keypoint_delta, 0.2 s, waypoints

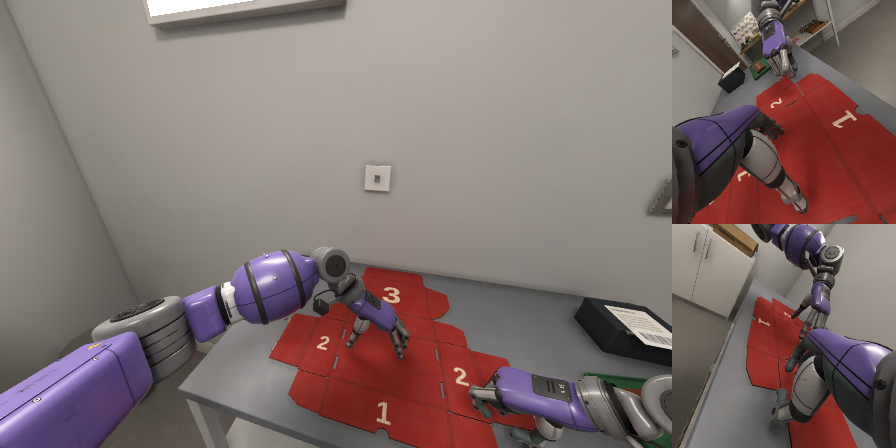R 268 455 212, -17 98 12, -80 -21 56, 17, tips 16 23 106, 17 67 107, 6 44 74, -10 40 66. L 86 445 348, 0 100 1, -98 0 18, 96, tips 15 9 124, 21 -102 125, 4 -103 125, -12 -103 122. Base. Head 15 23. Camera 479, 0 39 92, 100 0 0

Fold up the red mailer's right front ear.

R500500500496498503504500497t500504500i500499500m500500500r501500501 L500500500504500499495500501t500500500i500500500m500500500r500500500 B500500500
